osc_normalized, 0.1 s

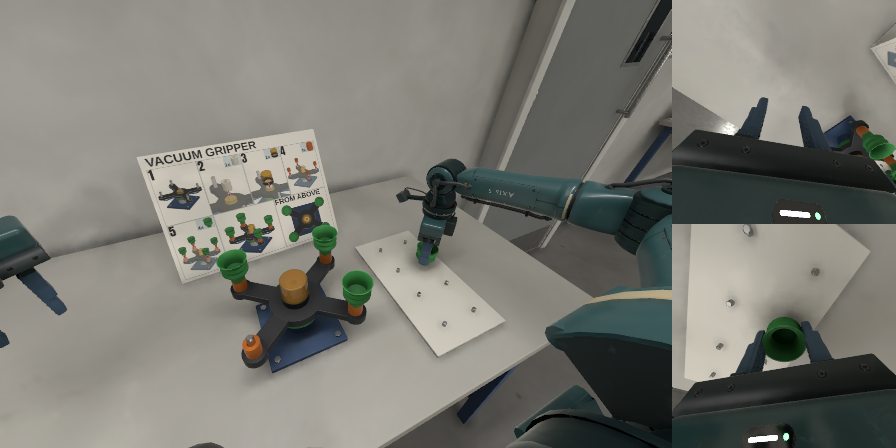R 452 -442 41, -1 0 -100, 63 -77 -1, 48. L 440 233 203, 0 0 -100, 50 -87 0, 44. Base. Camera 108 -36 494, 73 -33 -60, -42 -91 0

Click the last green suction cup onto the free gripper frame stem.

[0.002, 0.001, 0.059, 0.000, 0.000, 0.000, 0.34, 0.000, 0.000, 0.000, 0.000, 0.000, 0.000, 0.19, 0.000, 0.000, 0.000]
